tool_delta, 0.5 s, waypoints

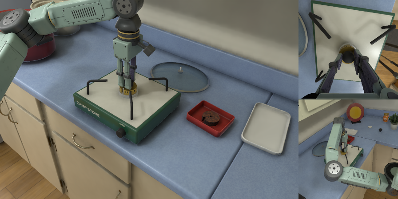R -42 453 675, 1 100 0, -50 0 -87, 32. Base. Camera 575, 4 62 78, 100 -6 0

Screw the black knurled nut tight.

R499500500500500627469 B500500500
